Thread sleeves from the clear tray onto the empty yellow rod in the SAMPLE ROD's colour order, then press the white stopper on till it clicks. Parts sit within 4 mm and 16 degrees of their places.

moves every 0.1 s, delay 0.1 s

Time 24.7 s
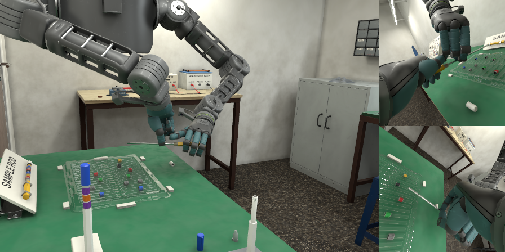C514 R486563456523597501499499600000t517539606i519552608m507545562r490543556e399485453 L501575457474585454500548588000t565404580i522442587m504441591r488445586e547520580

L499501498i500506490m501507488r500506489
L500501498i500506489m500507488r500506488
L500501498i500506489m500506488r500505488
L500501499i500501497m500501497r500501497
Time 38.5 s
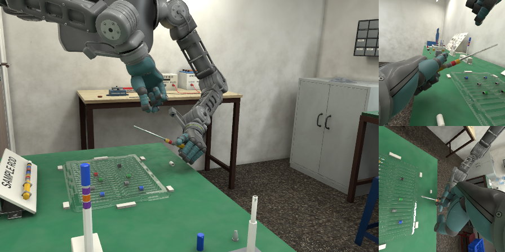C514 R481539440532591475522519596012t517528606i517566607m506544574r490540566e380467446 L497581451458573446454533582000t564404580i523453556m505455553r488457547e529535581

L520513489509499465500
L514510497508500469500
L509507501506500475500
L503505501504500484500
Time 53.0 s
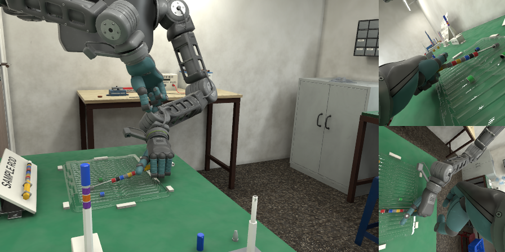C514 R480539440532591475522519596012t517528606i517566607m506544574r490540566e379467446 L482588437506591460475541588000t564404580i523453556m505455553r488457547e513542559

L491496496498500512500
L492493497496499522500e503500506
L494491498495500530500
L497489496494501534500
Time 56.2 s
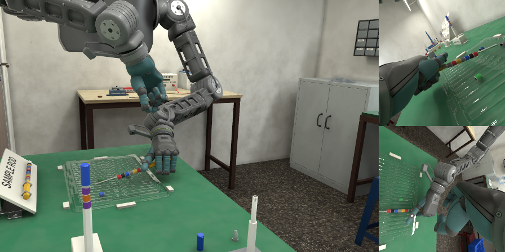C514 R480539440532591475522519596012t517528606i517566607m506544574r490540566e379467446 L485587439506591459475541588000t564404580i523453556m505455553r488457547e518540560

hold
hold
L498500498
L495501496
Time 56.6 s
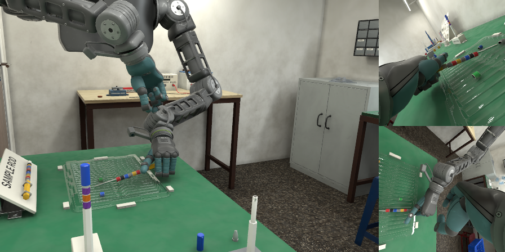C514 R480539440532591475522519596012t517528606i517566607m506544574r490540566e379467446 L485587439506591459475541588000t564404580i523453556m505455553r488457547e517540560

L494501496
L495501498
L496501499
L496501498
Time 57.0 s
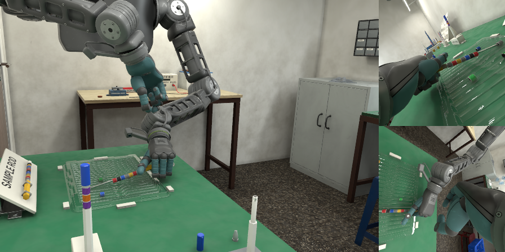C514 R480539440532591475522519596012t517528606i517566607m506544574r490540566e379467446 L483588437506591459475541588000t564404580i523453556m505455553r488457547e516540559

L495500497
L495499497
L495499499
L495499499
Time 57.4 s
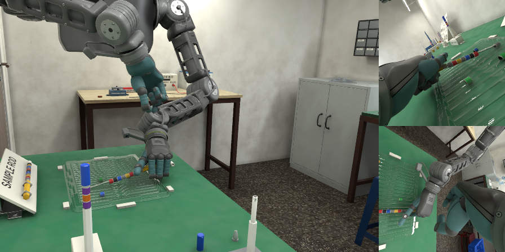C514 R480539440532591475522519596012t517528606i517566607m506544574r490540566e379467446 L481588436506591459475541588000t564404580i523453556m505455553r488457547e514541557

L493499498
L491498496500500502500
L491496496498500511500
L492494497496499522500e504500506
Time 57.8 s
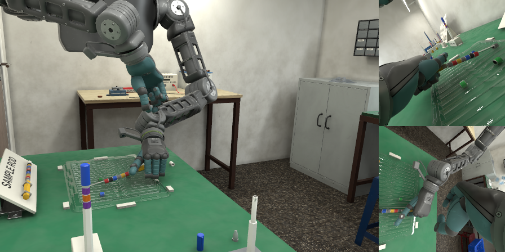C514 R480539440532591475522519596012t517528606i517566607m506544574r490540566e379467446 L478587435503591459474540588000t564404580i523453556m505455553r488457547e512541557

L495491498495500530500e508500510
L498488497495501534500e510499511
L502486496494502536500e513497511
L506486496494502535500
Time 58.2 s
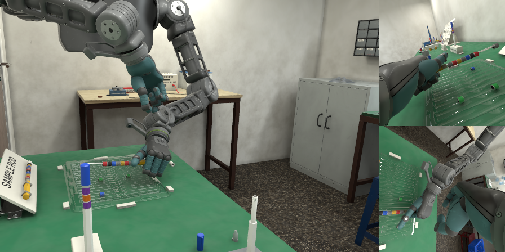C514 R480539440532591475522519596012t517528606i517566607m506544574r490540566e379467446 L474583434466581452458532585000t564404580i523453556m505455553r488457547e516541561

L512489497495502526500
L516493497497502515500
L519498497499501503500
L521502496501499493500
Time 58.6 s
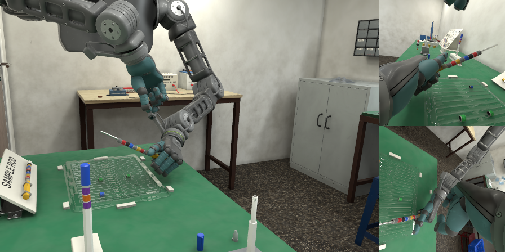C514 R480539440532591475522519596012t517528606i517566607m506544574r490540566e379467446 L479578432442563449451523584000t564404580i523453556m505455553r488457547e523538562

L523509497504498480500
L523513499506497470500
L522513500506498465500e503496491
L518512501506499465500e501497490
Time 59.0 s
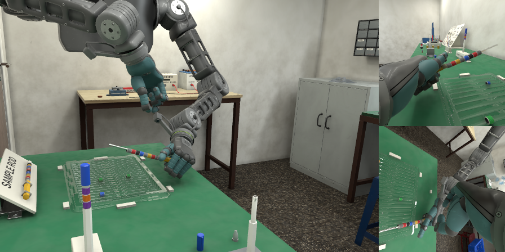C514 R480539440532591475522519596012t517528606i517566607m506544574r490540566e379467446 L489583432465580452457532585000t564404580i523453556m505455553r488457547e524536559

L515510501505499468500e499498490
L509507501503500474500
L503504499502500483500
L498503498502500491500
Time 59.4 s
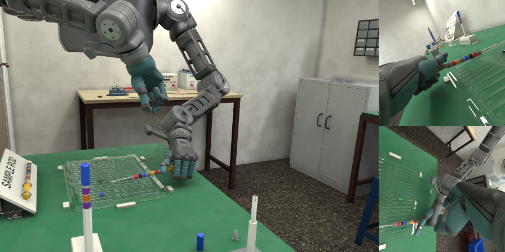C514 R480539440532591475522519596012t517528606i517566607m506544574r490540566e379467446 L496587432501591458473541587000t564404580i523453556m505455553r488457547e524536556

hold
hold
hold
L497500499
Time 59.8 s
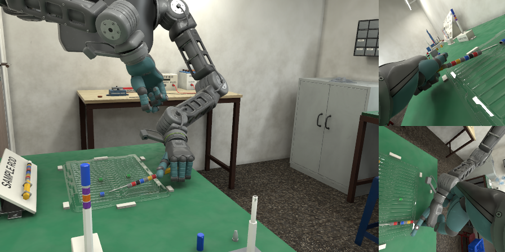C514 R480539440532591475522519596012t517528606i517566607m506544574r490540566e379467446 L495587432506591459475541588000t564404580i523453556m505455553r488457547e523536555

L494501498
L493501497
L495501498
L496501498
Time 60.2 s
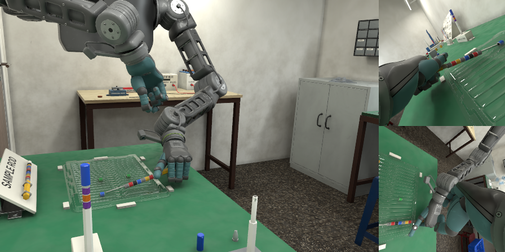C514 R480539440532591475522519596012t517528606i517566607m506544574r490540566e379467446 L493588431505591459475541588000t564404580i523453556m505455553r488457547e521536554

L496501498
L495500498
L495499497
L495499498
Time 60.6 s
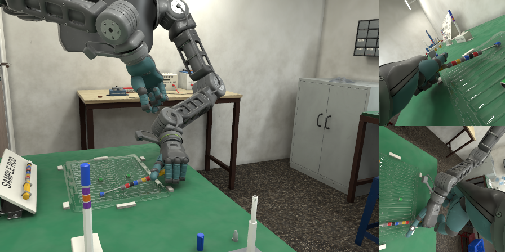C514 R480539440532591475522519596012t517528606i517566607m506544574r490540566e379467446 L491588430505591459475541588000t564404580i523453556m505455553r488457547e520537553

L495499499
L493499498
L491498496500500502500
L490495497498500511500
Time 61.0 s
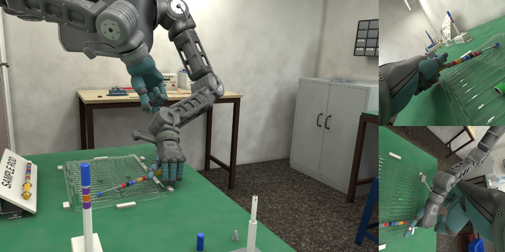C514 R480539440532591475522519596012t517528606i517566607m506544574r490540566e379467446 L489588429505591459475541588000t564404580i523453556m505455553r488457547e518537551

L489493501496500522500e504501509
L487492510495500531500
L484489517495500535500
L481487527494502536500
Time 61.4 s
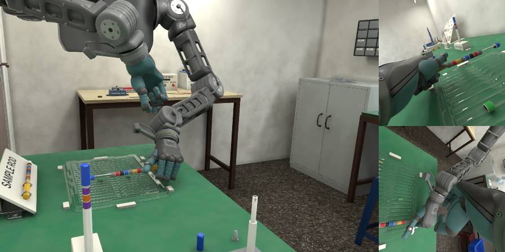C514 R481539440532591475522519596012t517528606i517566607m506544574r490540566e379467446 L483584431476585454462535585000t564404580i523453556m505455553r488457547e519539558

L480486534494503534500
L483489541495502525500
L485493544497502515500
L485497546498501507500e498502545
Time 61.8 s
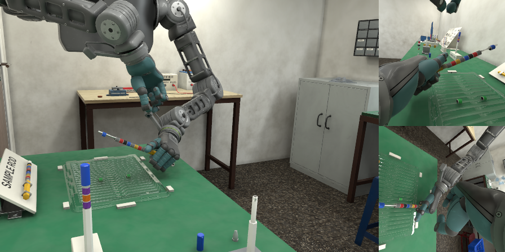C514 R481539440532591475522519596012t517528606i517566607m506544574r490540566e379467446 L473578445444565449451524584000t564404580i523453556m505455553r488457547e519541576

L487500547e495500544
L490502546501500497500e492499544
L491505543502499491500e490498540
L495509538504498480500e489498532
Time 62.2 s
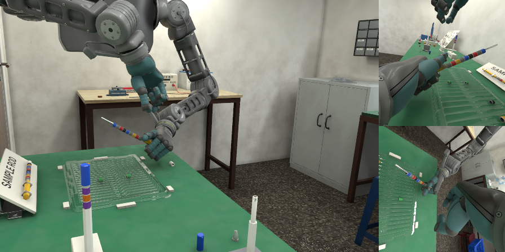C514 R480539440532591475522519596012t517528606i517566607m506544574r490540566e379467446 L468578464443564449452524584000t564404580i523453556m505455553r488457547e516541594

L500513532505498470500
L505513524506498465500
L508512516506499465500
L509510508505500469500
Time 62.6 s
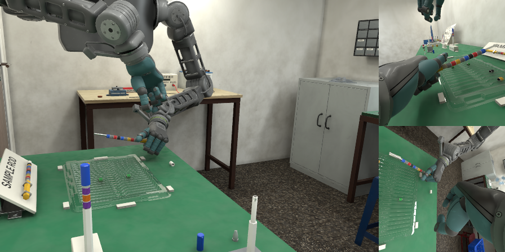C514 R480539440532591475522519596012t517528606i517566607m506544574r490540566e379467446 L469584477476585454462535585000t564404580i523453556m505455553r488457547e511541601

L508508503504500474500e496504493
L503505500503500483500
L498503498502500491500
hold
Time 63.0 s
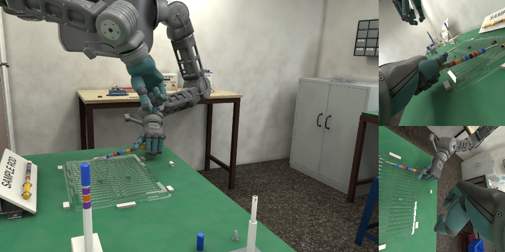C514 R480539440532591475522519596012t517528606i517566607m506544574r490540566e380467446 L473587478504591459475541588000t564404580i523453556m505455553r488457547e509543598

hold
hold
L497500499
L494501497
